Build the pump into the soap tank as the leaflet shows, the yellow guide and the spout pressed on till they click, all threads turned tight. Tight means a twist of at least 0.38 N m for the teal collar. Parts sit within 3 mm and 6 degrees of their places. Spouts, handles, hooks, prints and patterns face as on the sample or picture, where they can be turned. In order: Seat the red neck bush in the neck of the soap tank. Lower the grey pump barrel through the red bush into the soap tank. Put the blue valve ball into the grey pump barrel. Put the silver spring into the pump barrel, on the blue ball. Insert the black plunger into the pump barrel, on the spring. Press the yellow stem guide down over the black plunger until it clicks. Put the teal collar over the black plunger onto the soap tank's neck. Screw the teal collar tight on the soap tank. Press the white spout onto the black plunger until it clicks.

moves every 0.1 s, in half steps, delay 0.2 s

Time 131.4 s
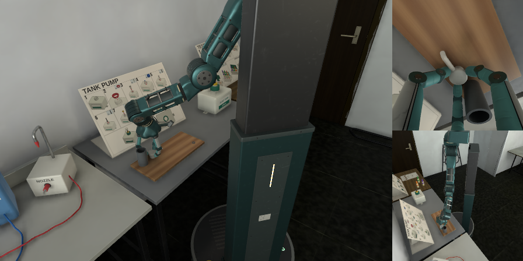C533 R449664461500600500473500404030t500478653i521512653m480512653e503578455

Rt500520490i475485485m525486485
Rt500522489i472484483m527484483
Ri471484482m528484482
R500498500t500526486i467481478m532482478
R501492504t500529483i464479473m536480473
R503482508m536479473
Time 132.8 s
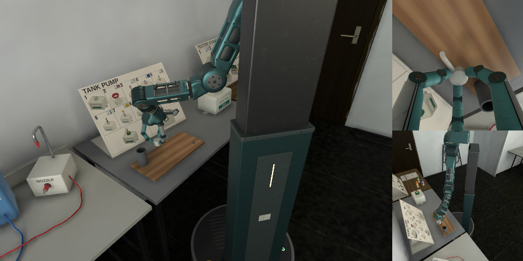C533 R455654472500600500465500407028t500479652i521512652m480511652e514584461

R557470585500524500500
R557470585502524499500
R556470583502524499500
R557468585502524499500
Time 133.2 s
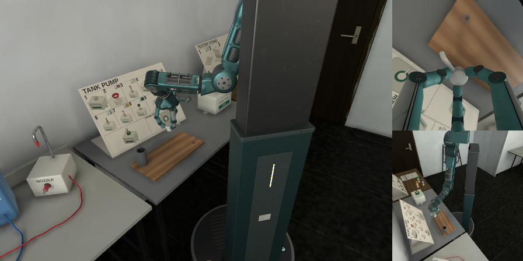C533 R469647493499600500447499415028t500479652i521512652m480511652e527588468

R557470585502524499500
R557470585502524499500
R557470585502522499500
R554468584502522499500
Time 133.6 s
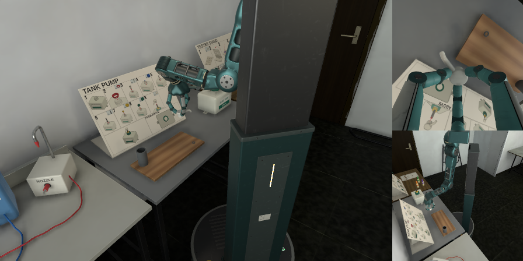C533 R482640512499600500432499426028t500479652i521512652m480511652e530589472

R554468584502524499500
R555470586500524500500
R557470585500524500500
R557470585500524497500
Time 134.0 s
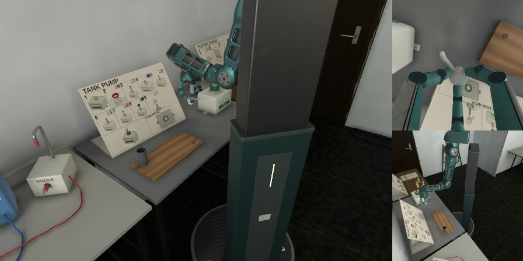C533 R494633530499600500420499440028t500479652i521512652m480511652e530588479

R557470585500522497500
R557468585502522499500
R555468586502524499500
R553470583502524499500i463479471m537480473
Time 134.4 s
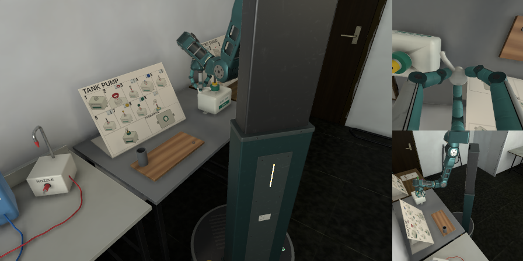C533 R507626549500600499411499454028t500479652i521512652m480511652e528584491

R550474575502522499500m537480473
R543476565502518499500m537480473
R535480554502514499500i463479472m537480473
R530486543500512500500i463479472m537481473
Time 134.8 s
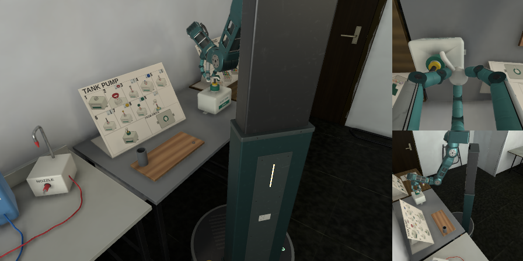C533 R518620566500600500405500470028t500479652i521512652m480511652e528578505

R522494531500508500500i463479472m537481473
R514498520502506499500i463479472m537481473
R506500508m537481473
Rm537481473
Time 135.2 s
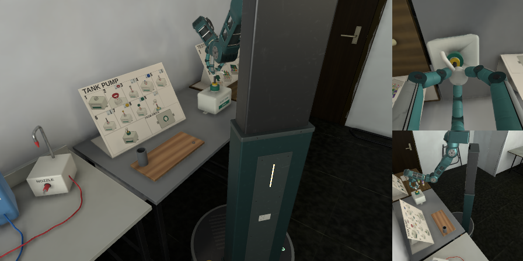C533 R524618575500600500403500478028t500479652i521512652m480511652e529575511

Rm537481473
Ri463479471m537481473
Ri463479471m537481473
R498504501500502500500i463479471m537481473
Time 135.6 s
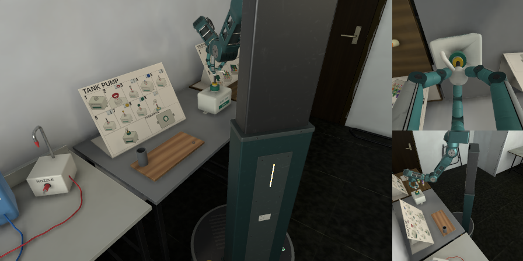C533 R525618576500600500402500479028t500479652i521512652m480511652e529575511

R498508501500504500500i463479471m537481473
R500512500500504500500i463480471m537481473
R500516500500504500500i463480471m537481473
R500518500i463480471m537481473
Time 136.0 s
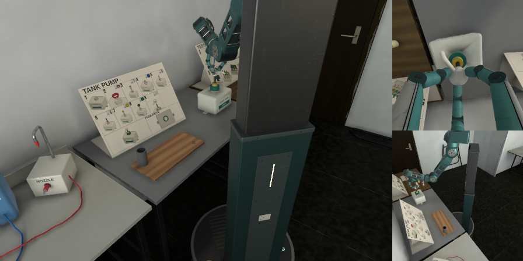C533 R524620576500600500402500481028t500479652i521512652m480511652e529575511

R501518502i463480472m537481473
R501518502i463480472m537481473
R500518500i463480472m537481473
R500518500i463480472m537481473
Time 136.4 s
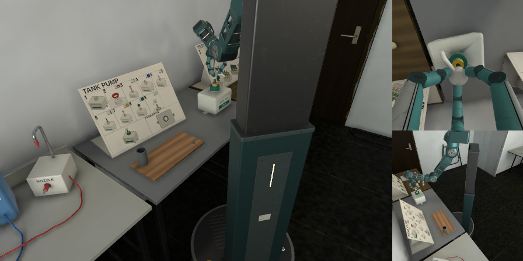C533 R525623576500600500402500482028t500479652i521512652m480511652e529575511

R499524498i463480472m537481473
R500530500498500501500i463480472m537481473
R500534500t500529483i464479474
R499534498
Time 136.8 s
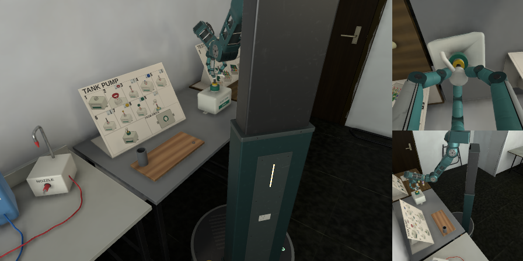C533 R525624576500600502402500482028t500480651i521512651m480511651e529574511

hold
hold
R499526498t500522488i472484483m529483482
R499518498t500508497i489494496m511494496
R499510498t500499500i500500501m500500501
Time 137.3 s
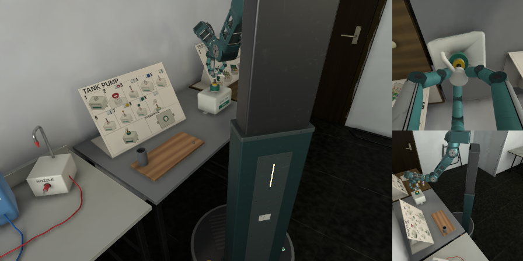C533 R525624576500600502402500482028t500479651i521512651m480511651e529574511

R500504497t500499500m499500500
R500504497t500499500i501500500m499501500
Rt500499499i501501499m499501499
Rt500494500i504502500m495503500
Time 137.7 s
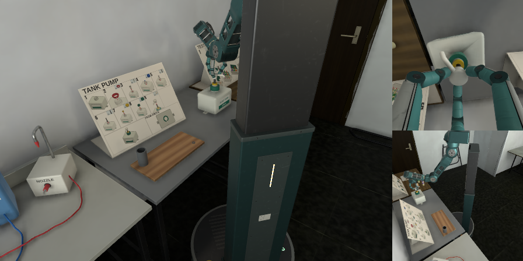C533 R524624576500600500402500482033t500477651i523513652m478512652e529575511

Rt500492501i506503500m494503500
R500500500t500492502i505503501
Rt500496501i502501501
Rt500499500
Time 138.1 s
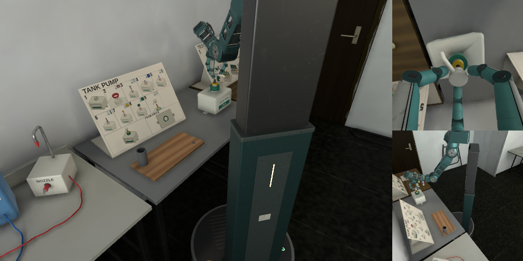C533 R524624576500600500402500482045t500469652i528516652m473515652e529575511

hold
R500500500500498500500
R498498501500486500500
R498496501500470500500
R500496500500464500500
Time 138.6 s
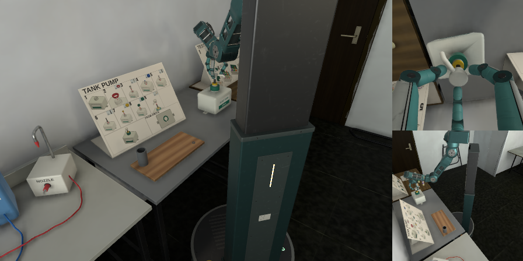C533 R524624576500600500403500478047t500469652i528516653m472516652e530575510

R500498500500466500500
R500498500500478500500
hold
hold
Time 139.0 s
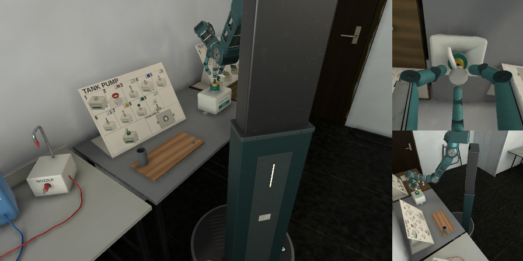C533 R524623576500600500410500456047t500469652i528516653m472516652e531577507

Rt500502500i497499500m502499500
Rt500504500i496497500m507496500
R500502500t500504500m505497500
Rt500504500i496497500
Rt500504500i496497500m504498500
